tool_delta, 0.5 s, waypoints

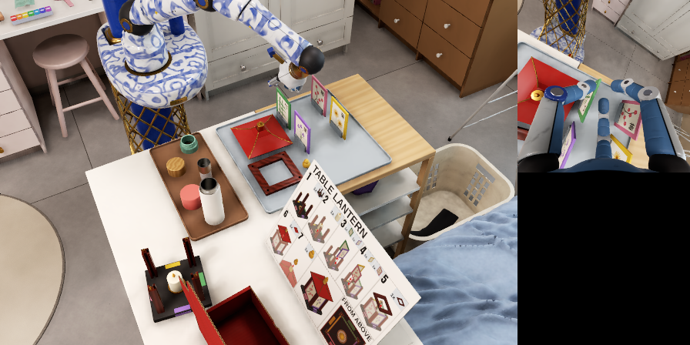R 31 1022 1270, -29 74 60, 90 0 44, 27, tips 0 -22 147, 18 11 147, -18 11 147. Base. Camera 1195, -3 75 66, 100 4 0

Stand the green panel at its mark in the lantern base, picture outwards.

R455502542499499500501t500500500i501500501m499500500 B500500500
